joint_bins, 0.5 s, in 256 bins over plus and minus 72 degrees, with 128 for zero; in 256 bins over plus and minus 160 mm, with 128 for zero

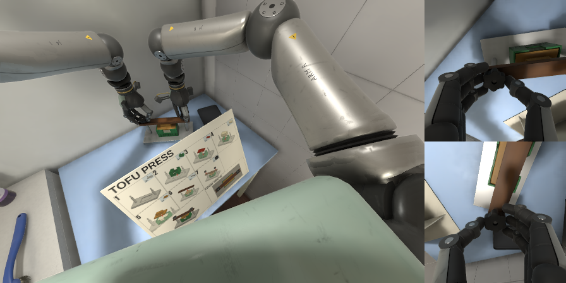R joints 108 6 -117 70 -73 25 146, 618 -51 132, 0 0 -100, 99 13 0, 33, tips 0 -26 146, 23 20 146, 0 25 147, -23 19 146. L joints 112 10 -132 67 -62 34 -146, 659 134 131, 0 -1 -100, -42 -91 0, 32, tips 0 24 145, 23 -20 146, 0 -26 147, -23 -19 145. Torso joints 773. Base. Camera 125 -23 608, 54 -18 -82, -32 -95 0

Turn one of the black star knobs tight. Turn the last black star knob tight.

128 128 128 128 128 128 127 100 128 122 127 128 136 128 128 132 127 128 136 128 128 127 128 128 127 128 129 99 128 135 128 128 120 129 128 123 128 128 120 129 128 128 128 128
